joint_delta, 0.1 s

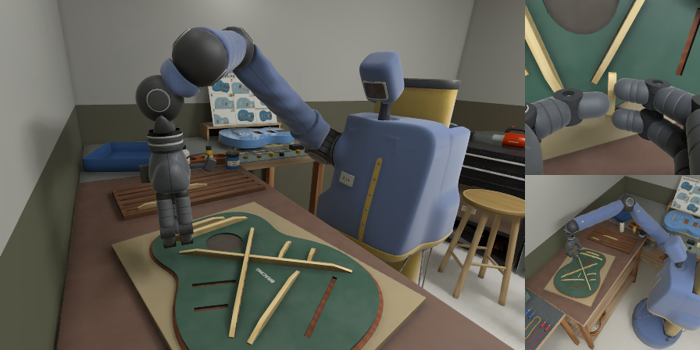R joints 130 5 -123 74 -73 48 85, 848 53 68, -3 5 -100, 35 94 3, 2, tips 0 -14 158, 15 10 160, -15 10 160. Torso joints 345. Base. Camera 1038 541 377, -60 -73 -33, -78 62 3

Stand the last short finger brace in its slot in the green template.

R500444481455521537543498t500508495i500493496m500493496 B500500500
